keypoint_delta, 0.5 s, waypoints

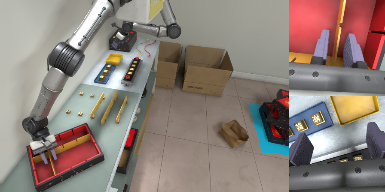R -169 642 1340, -43 89 14, 41 5 91, 94. L -386 782 458, 29 85 -45, -84 0 -54, 28. Camera 835, 3 65 76, 100 -5 0

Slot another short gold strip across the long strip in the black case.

R500500500 L502462505495500498503500502
